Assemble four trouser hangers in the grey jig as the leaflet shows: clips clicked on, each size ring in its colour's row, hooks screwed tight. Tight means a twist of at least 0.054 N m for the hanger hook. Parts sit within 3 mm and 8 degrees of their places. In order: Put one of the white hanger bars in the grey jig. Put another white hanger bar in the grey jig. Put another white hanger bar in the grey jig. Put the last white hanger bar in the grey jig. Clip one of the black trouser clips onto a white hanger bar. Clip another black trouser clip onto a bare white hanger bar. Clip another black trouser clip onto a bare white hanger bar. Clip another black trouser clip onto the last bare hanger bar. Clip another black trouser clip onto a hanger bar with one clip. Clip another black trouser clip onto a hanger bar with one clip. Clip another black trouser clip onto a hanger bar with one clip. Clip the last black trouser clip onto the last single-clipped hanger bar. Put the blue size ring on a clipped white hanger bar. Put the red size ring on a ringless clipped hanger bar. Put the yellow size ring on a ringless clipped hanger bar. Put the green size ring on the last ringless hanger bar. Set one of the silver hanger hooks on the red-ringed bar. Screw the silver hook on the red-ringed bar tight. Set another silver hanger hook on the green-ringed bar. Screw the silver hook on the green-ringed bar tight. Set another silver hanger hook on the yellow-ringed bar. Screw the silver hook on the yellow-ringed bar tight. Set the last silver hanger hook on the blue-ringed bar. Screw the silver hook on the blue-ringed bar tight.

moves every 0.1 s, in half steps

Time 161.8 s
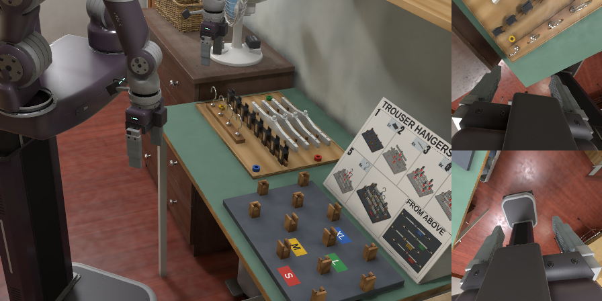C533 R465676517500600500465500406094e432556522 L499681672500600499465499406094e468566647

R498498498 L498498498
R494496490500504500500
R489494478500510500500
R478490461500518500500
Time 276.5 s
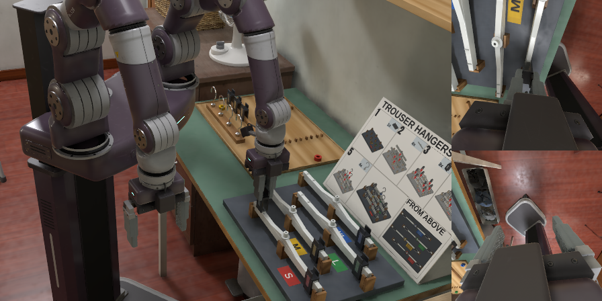C533 R476685459500600500414500449094e452567486 L534709526500600500408500461018e512589551

L499524502
L500526500
L499528502
L499526502
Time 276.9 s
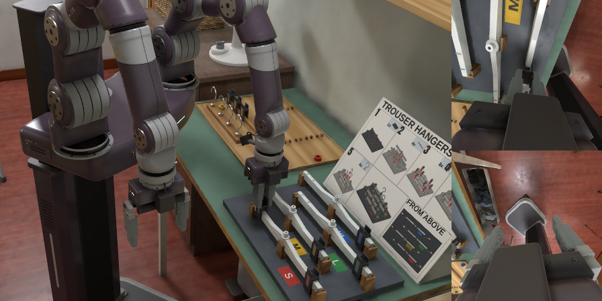C533 R476685459500600500414500449094e452567486 L534714526499600500408500461018e514594549

L499522502
L499516502
L497512501
L500508500
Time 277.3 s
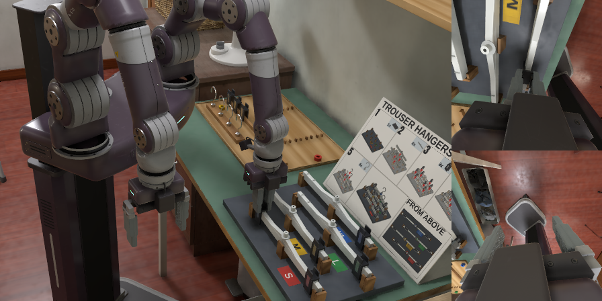C533 R476685459500600500414500449094e452567486 L533718526500600500408500460018e515596547

L500510500
L500510500
hold
hold
L500504500
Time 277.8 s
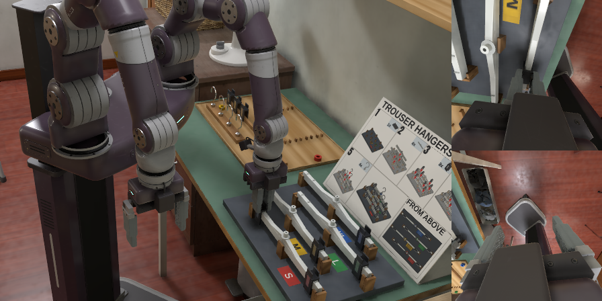C533 R476685459500600500414500449094e452567486 L533718526500600500408500460018e516597547

L500498500
L500494500
L500490500
hold
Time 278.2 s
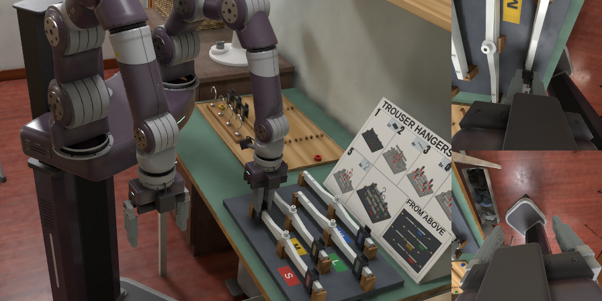C533 R476685459500600500414500449094e452568486 L533717526499600501408500460018e515596548

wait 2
L500496500
hold
L500502500
L500508500498500499518
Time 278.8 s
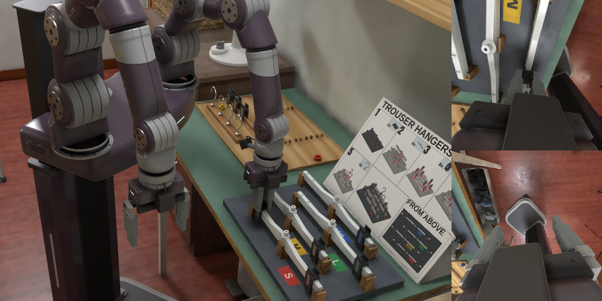C533 R476685459500600500414500449094e452567486 L533717526499600500408500460018e515596548

L501508498
L498502499
hold
L497496503
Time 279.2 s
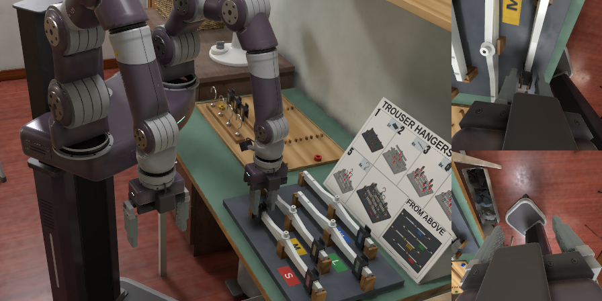C533 R476685459500600500414500449094e452567486 L534718525499600500408500460036e515597547

L498482504
L499462506
L502438516
L503426532
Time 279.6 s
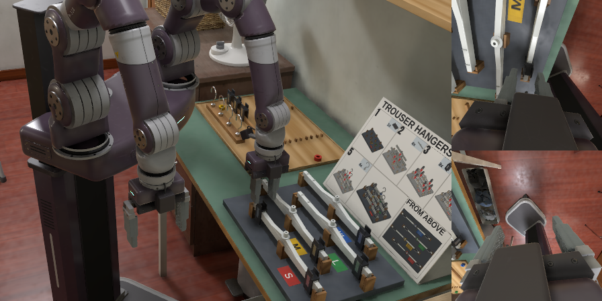C533 R476685459500600500414500449094e452567486 L534708527500600500408500460036e513591551

L507434562
L511454588
L512476604
L514492610
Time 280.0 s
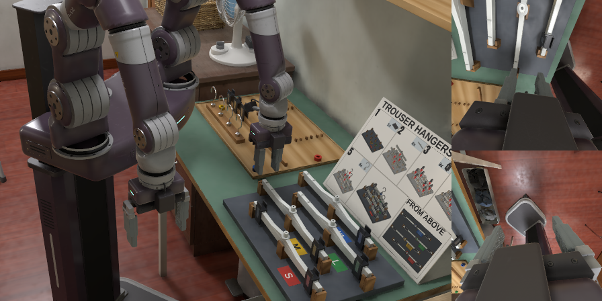C533 R476685459500600500414500449094e452567486 L537700546500600499408499460036e512581564

L513502611
L511506611
L511508612
L511508612
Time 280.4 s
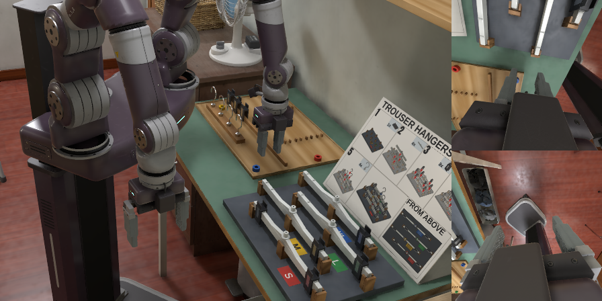C533 R476685459500600500414500449094e452567486 L540701569499600499408499460036e515579577

L506510613
L502510613
L500510612
L498510611
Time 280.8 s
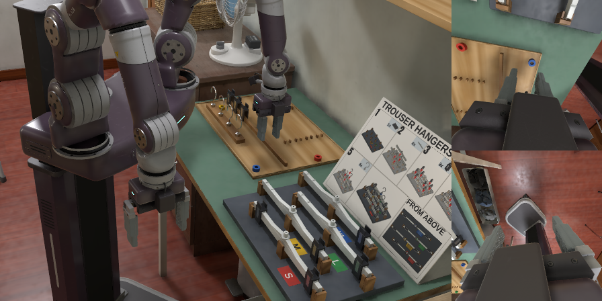C533 R476685459500600500414500449094e452567486 L541703592500600498408499460036e518580591

L494510611
L489508611
L485508612
L483510611
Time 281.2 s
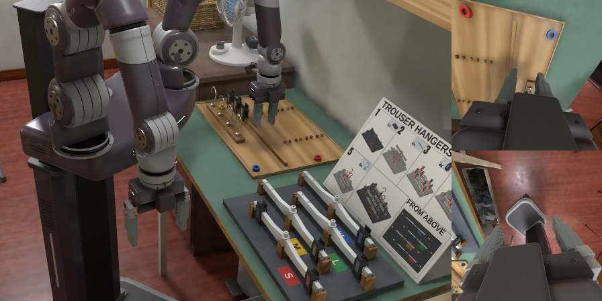C533 R476685459500600500414500449094e452567486 L540705612500600498408499460036e518582606

L479510609
L478508611
L475508609
L473508608
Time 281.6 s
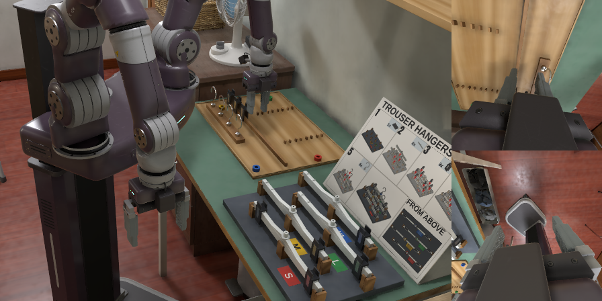C533 R476685459500600500414500449094e452567486 L536707634500600498408499460036e515585621

L474508607
L474510607
L475514603
L476518592
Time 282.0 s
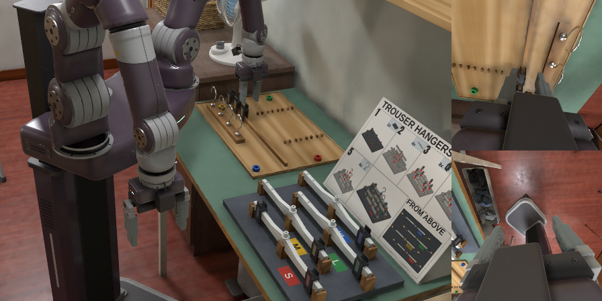C533 R476685459500600500414500449094e452567486 L531710659500600498408500460036e511589635

L484520565
L491522535
L494514513
L497504503
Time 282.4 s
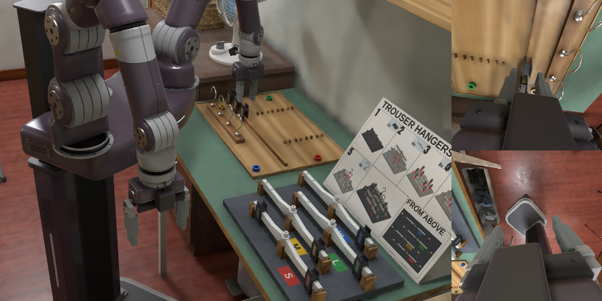C533 R476685459500600500414500449094e452567486 L530714666500600499408500461036e510594641

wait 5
L499498497
hold
hold
hold
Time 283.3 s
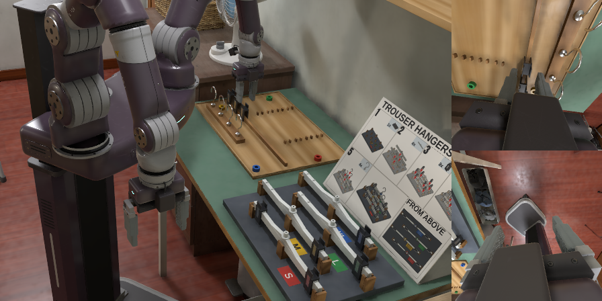C533 R476685459500600500414500449094e452567486 L530714666500600500408500460036e510594641

L498510499
L498524499
L498530499
L498528499
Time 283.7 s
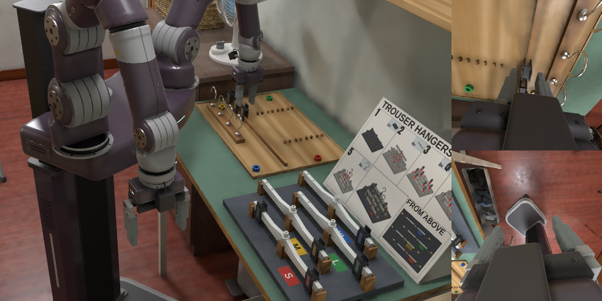C533 R476685459500600500414500449094e452567486 L530718666500600499408500460036e511598643

L500522500
L499516497
L499508497
L498504499
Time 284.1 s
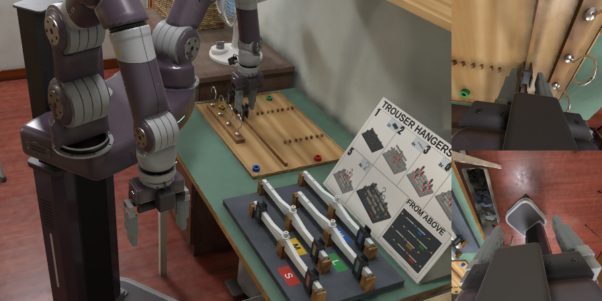C533 R476685459500600500414500449094e452567486 L530722666500600499408500460036e512601644

hold
hold
L498498499500500500464
hold
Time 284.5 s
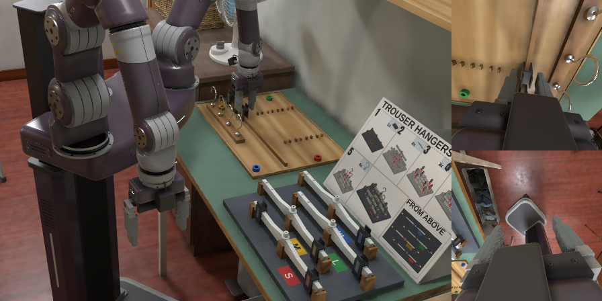C533 R476685459500600500414500449094e452567486 L530723666500600499408500460036e512601644

hold
hold
hold
hold
L499478497
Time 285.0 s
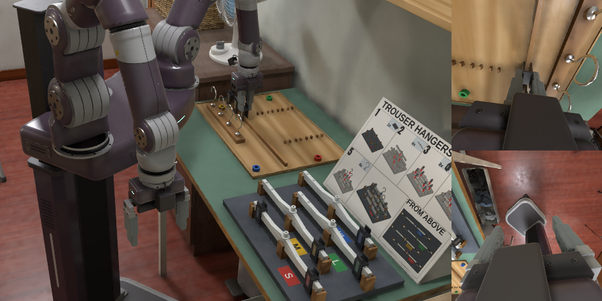C533 R476685459500600500414500449094e452567486 L529723666500600499408499460018e512601644

L500458496
L505436478
L509424456
L516432430
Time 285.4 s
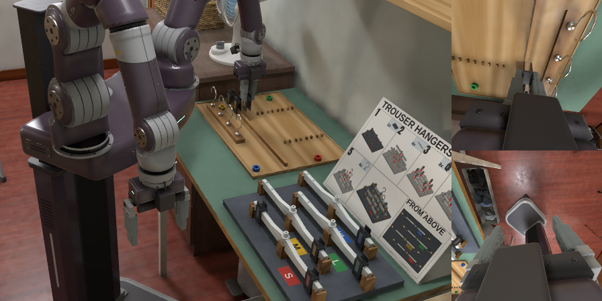C533 R476685459500600500414500449094e452567486 L531711662500600500408500460018e510591637

L523450410
L526470398
L528484394
L528492394
